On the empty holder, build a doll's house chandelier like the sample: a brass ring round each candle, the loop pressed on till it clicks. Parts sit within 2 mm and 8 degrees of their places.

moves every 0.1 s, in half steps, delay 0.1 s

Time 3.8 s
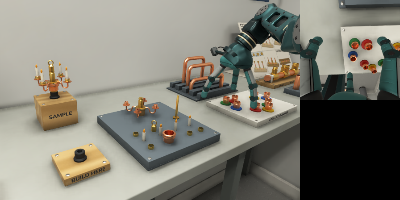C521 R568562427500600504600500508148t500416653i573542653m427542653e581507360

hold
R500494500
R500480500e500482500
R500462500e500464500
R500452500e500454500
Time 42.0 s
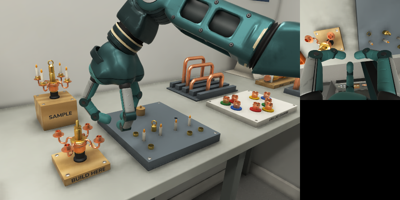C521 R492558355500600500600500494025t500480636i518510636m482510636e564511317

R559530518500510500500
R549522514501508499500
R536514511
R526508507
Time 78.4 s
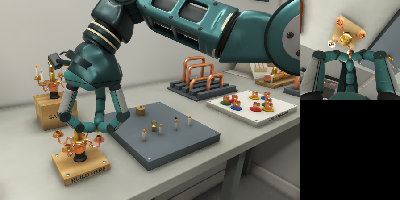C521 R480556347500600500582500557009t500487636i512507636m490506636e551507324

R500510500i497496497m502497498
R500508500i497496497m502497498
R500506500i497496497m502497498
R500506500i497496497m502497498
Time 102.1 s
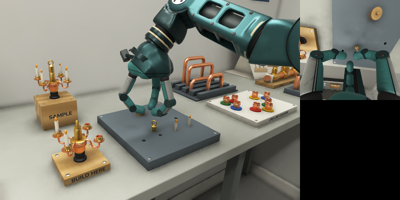C521 R509559377500600500597500525019t500482637i515509636m485509637e565510327

R579514543501508499500
R567510536501506499500
R556508528500504497500
R542506522
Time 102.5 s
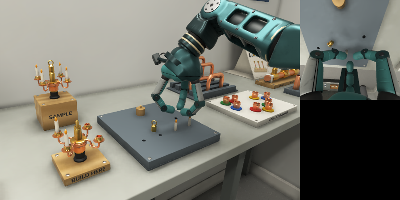C521 R525561385499600500598501520019t500482637i515509636m485509637e569510328

R526502515
R516500509
hold
hold
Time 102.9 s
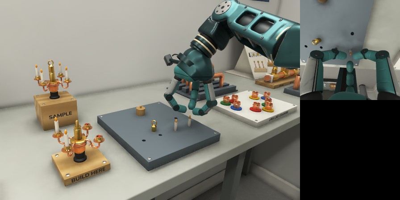C521 R530562388500600500598500519019t500482637i515509636m485509637e570510330

hold
R497510500
R499520499
R500528500
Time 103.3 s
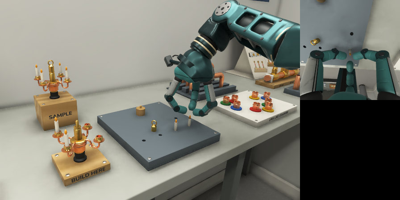C521 R530564388500600500598500519019t500482637i515509636m485509637e570510329

R500530500
R500526500
R500520500
R500514500
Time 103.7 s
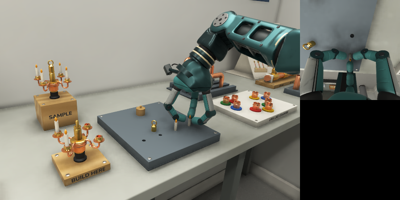C521 R530569388500600500598500519019t500482637i515509636m485509637e570510329

R500506500
R500502500
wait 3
Rt500505500i496498501m505497500
hold
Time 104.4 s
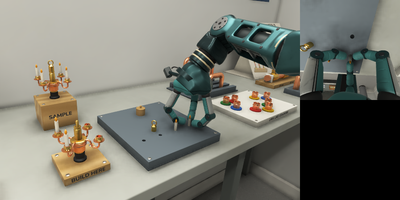C521 R530570388500600500598500519017t500483637i514508636m485508637e570510329

Rt500505500i496498500
Rt500505500i495497500m505497500
Rt500504500i495497500m505497500
Rt500505500i495497500m505497500
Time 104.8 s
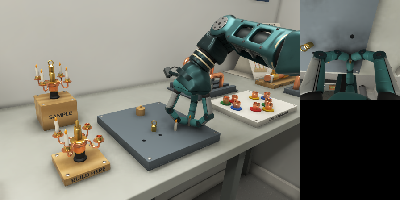C521 R530570388500600500598500519005t500489637i510506637m491505637e570510329

Rt500501499i498499498m502499498
Rt500502497i496498495m504498495
Rt500503496i495497494m505497494
Ri495497496m505497496
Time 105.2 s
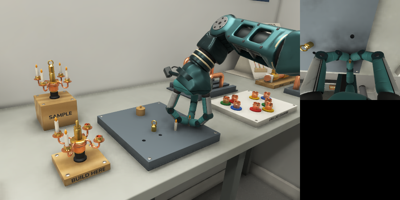C521 R530570388500600500598500519003t500490636i508505636m492505636e570510329

Rt500503498
hold
hold
R500490500
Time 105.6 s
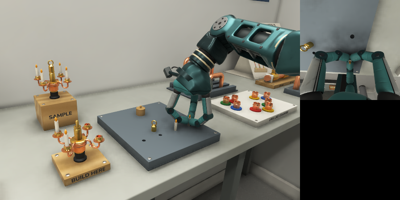C521 R530570388500600500598500519003t500490635i508505636m492505636e570510329

R499480499
R497470497
R490462494
R472456486
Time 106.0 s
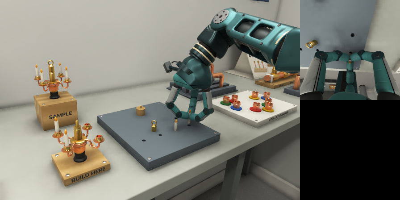C521 R528563387500600500598500519003t500490635i508505636m492505636e570510329

R453456477
R433462467
R417468461
R408476456
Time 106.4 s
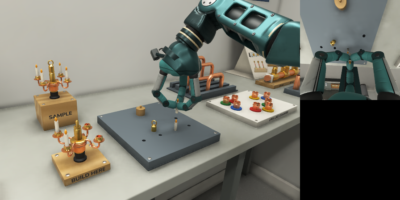C521 R513556380501600500598499519003t500490635i508505636m492505636e566510328

R407484455
R405490453
R407492455
R407494455
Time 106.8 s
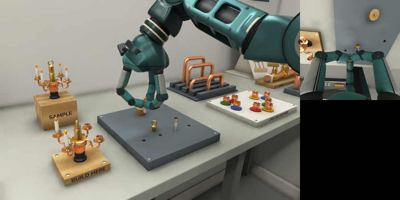C521 R494553370501600500598499519003t500490635i508505636m492505636e558508328

R411498456
R420500461
R430500467
R443500474
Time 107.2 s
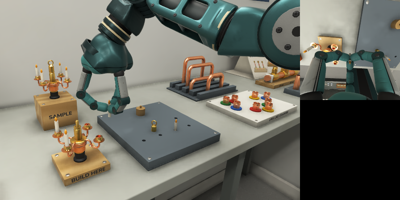C521 R477553362501600500598499519003t500490635i508505636m492505636e549505328

R458500478
R471500485
R480500490
R490500496
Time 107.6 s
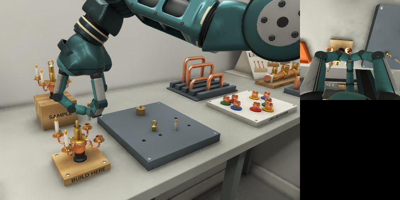C521 R471554359501600500598499519003t500490635i508505636m492505636e544503328

hold
hold
R501504499
R500506500
R500506500
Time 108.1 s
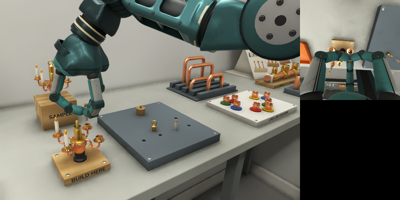C521 R471554359500600500598500519003t500490635i508505636m492505636e544503328

R500506500
R500508500
R500508500
R500506500
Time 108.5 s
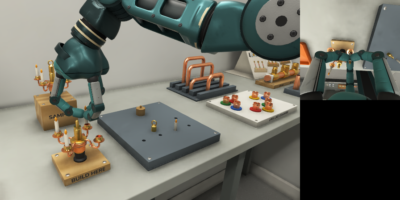C521 R471556359500600500598500519003t500490635i508505636m492505636e544503328

R500506500
R500506500
R500508500
hold
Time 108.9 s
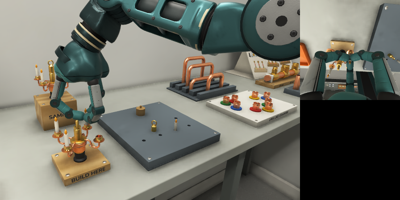C521 R471557359500600500598500519003t500490635i508505636m492505636e544504328

R501504499
R500502500
hold
R500500500
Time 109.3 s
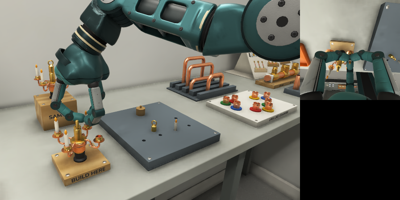C521 R471558359500600500598500519003t500490635i508505636m492505636e544504328

hold
hold
Rt500501499i498498498m502498498
Rt500499500i499500500m501500500
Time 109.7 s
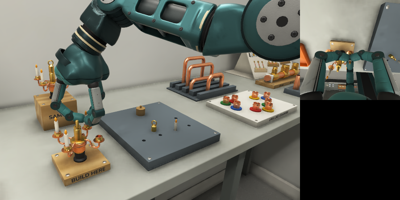C521 R471558359500600500598500519003t500490636i509505636m492505636e544504328

Ri501500500m499500500
Rt500499500i502501500m498501500
Rt500498500i502501500m498501500
Rt500497500i503501500m497501500
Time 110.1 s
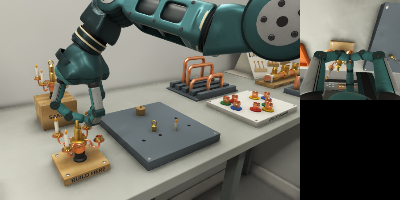C521 R471558359500600500598500519007t500488636i511506636m490506636e544504328

Rt500494500i505503500m495503500
hold
hold
Rm498501500
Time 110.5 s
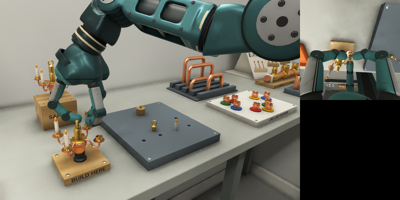C521 R471558359500600500598500519017t500483636i515509636m486508636e544504328

R500498500
hold
R500492500
R500480500
R501470501
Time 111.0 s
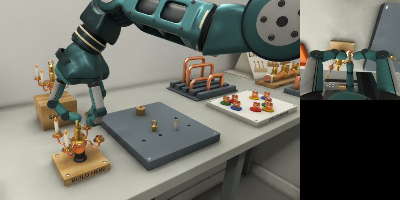C521 R471556359500600500598500519019t500482636i515509636m485509636e544504328

R506464502
R517472507500498500500
R535486515500494500500
R555504525500488500500
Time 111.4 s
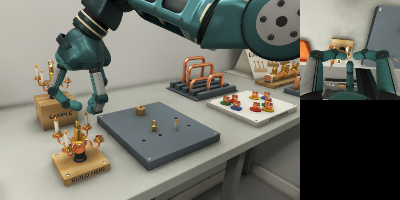C521 R475550361500600500598500521019t500482636i515509636m485509636e546504329

R571514531500482500500
R584524537500478500500
R592528541500476500500
R595530541499476499500
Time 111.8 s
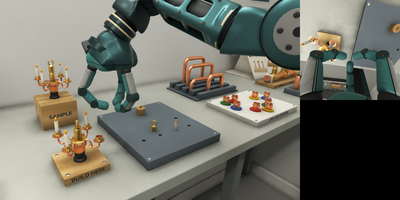C521 R492554368499600500593500536019t500482636i515509636m485509636e556507329

R595528541499474499500
R589526539501476499500
R577522536501480499500
R565518529500482497500
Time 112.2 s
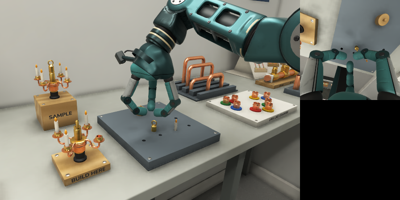C521 R508559376499600500587501550019t500482636i515509636m485509636e562508331

R554512524500486497500
R541508517500490500500
R526504513500496500500
R516502506
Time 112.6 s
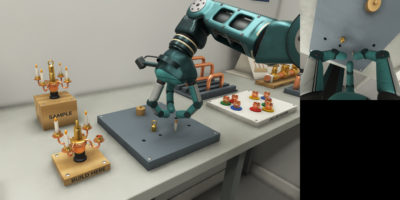C521 R519562380499600500582501557019t500482636i515509636m485509636e565508332

hold
R501500501
hold
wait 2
R500510500
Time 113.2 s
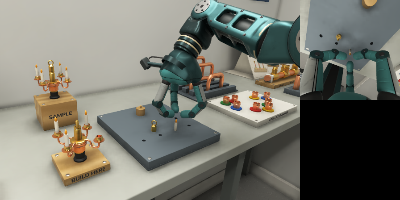C521 R520562381500600500582500557019t500482636i515509636m485509636e565508332

R501520499
R501528499
R501530499
R500526500
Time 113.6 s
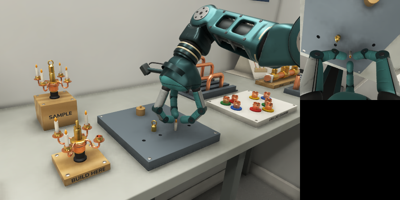C521 R520567381500600500582500557019t500482636i515509636m485509636e565509332

R500520500
R500512500
R500508500
hold
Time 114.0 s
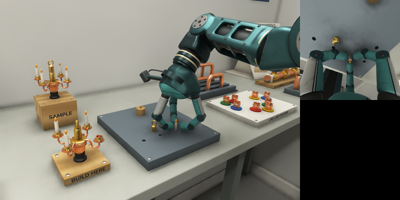C521 R520570381500600500582500557019t500482636i515509636m485509636e565509332

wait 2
Rt500505500i496498500m504498500
hold
Ri496498500m504498500
Rt500504501i496498500m504498500
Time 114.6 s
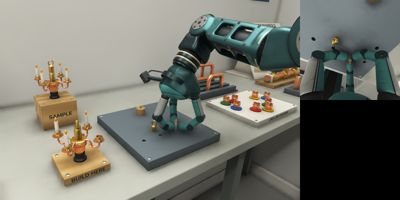C521 R520570381500600500582500557011t500487636i512507636m488507636e565509332

Ri496498500m504498500
Rt500504500i496498500m504498500
Rt500505500i496498500m504497500
Rt500501499i498499498m502499498
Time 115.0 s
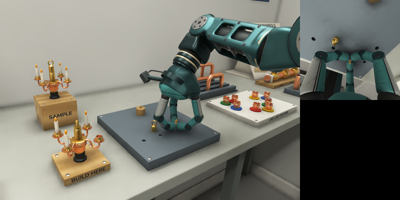C521 R520570381500600500582500557004t500490637i509505637m491505637e565508332

Rt500502497i495497495m505497495
Rt500503496
hold
Rt500503498i496498497m504498497
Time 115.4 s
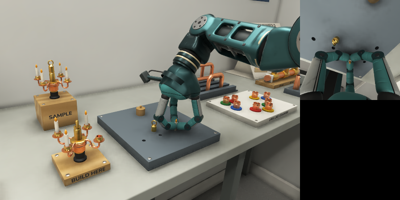C521 R520570381500600500582500557003t500490636i508505636m492505636e565509332

hold
hold
R500488500
R497478497
R488474489
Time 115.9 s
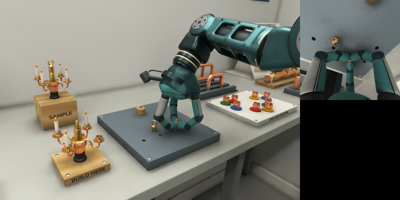C521 R520568381500600500582500557003t500490636i508505636m491505636e565509332

R476472479500504500500
R457470464500506500500
R442470451500510500500
R427470441500512500500
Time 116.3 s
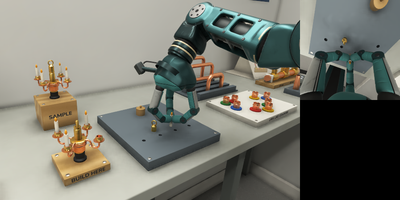C521 R514563375500600500584500555003t500490636i508505636m491505636e564509328

R419468434500512500500
R417470431500512500500
R418474433499514501500
R424480438499512501500
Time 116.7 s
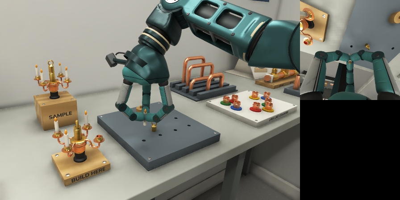C521 R497557361501600501588499547003t500490636i508505636m491505636e559509324

R433486446499510501500
R443490455499508501500
R455494463499508501500
R469498475
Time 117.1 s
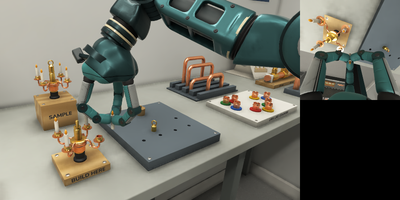C521 R482554349500600500592500539003t500490636i508505636m491505636e554508323

R481500486
R490500494
hold
hold
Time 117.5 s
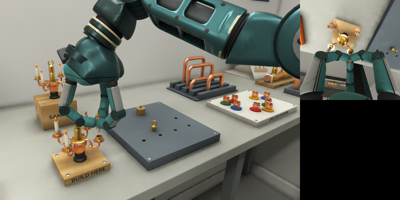C521 R480554347500600500592500539003t500490636i508505636m491505636e552508322

hold
R503504500
R503506500
R501506499
R500506500
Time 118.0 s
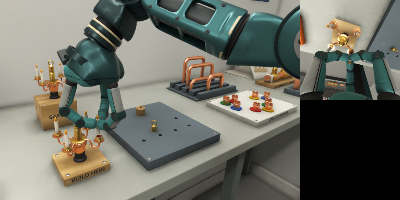C521 R480555347500600500592500539003t500490636i508505636m491505636e553508322

R500506500
R500506500
R500508500
R500508500
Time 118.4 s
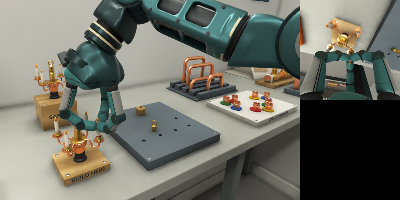C521 R480556347500600500592500539003t500490636i508505636m491505636e553508322

R500508500
R500506500
R500506500
R500504500
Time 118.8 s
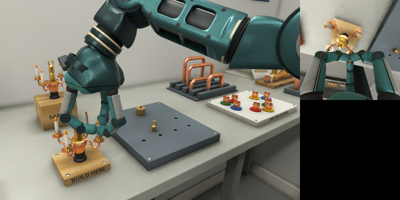C521 R480557347500600500592500539003t500490636i508505636m491505636e553508322

hold
hold
hold
Rt500501500i498499499m502499499
Rt500501500i499500500m501500500
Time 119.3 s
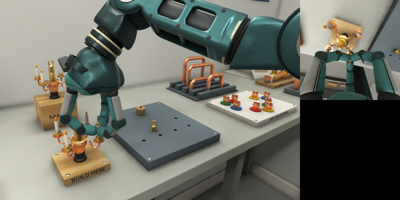C521 R480558347500600500592500539003t500490636i508505636m491505636e553508322

Rt500499500i501500500m499500500
Rt500498500i501501500m499501500
Rt500497499i502501499m498501499
R500500500t500497500i503502500m497501500
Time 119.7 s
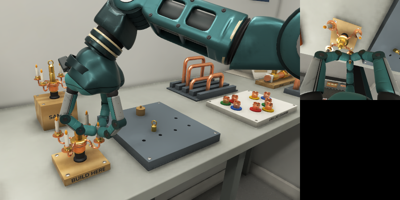C521 R480558347500600500592500539007t500488636i510506636m490506636e553508322

Rt500495500i505503500m495503500
Rt500495501
hold
hold
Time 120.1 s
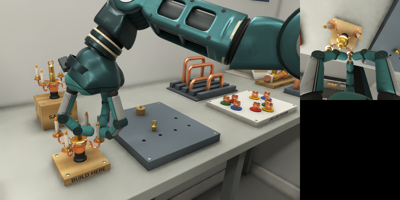C521 R480558347500600500592500539017t500483636i514508636m486508636e553508322

hold
R500498500
R500494500
R500490500
R500482500
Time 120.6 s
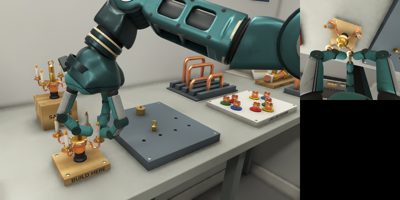C521 R480557347500600500592500539018t500482637i515509636m485509636e553508322

R500474500
R500468500
R500462500
R500462500
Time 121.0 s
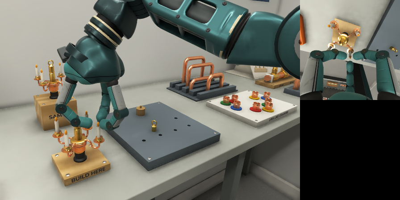C521 R480551347500600500592500539018t500482637i515509636m485509636e552508322

R500468500
R500476500
R500484500
R500490500
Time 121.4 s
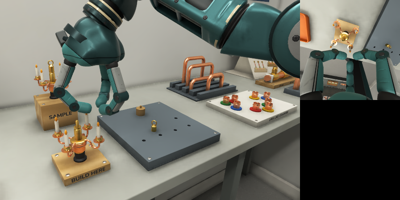C521 R480545347500600500592500539018t500482637i515509636m485509636e551507323

hold
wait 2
Rt500497502i503502503m497501503
Rt500483511i515508512m486508512
Rt500461518i535520519m465520519
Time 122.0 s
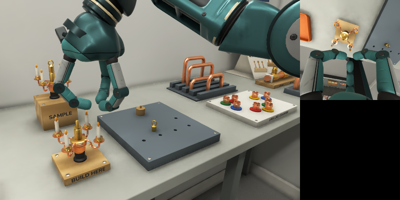C521 R480544347500600500592500539028t500477641i519511640m481511640e551507323

Rt500448513i549528513m451528513
Rt500456505i543525504m456525504
Rt500471498
hold
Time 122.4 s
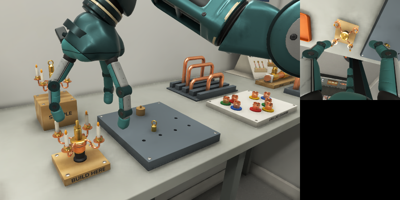C521 R480544347500600500592500539136t500425654i567539654m433539654e551507323

hold
hold
Rt500499500
R501500501t500510500i496498500m505497500
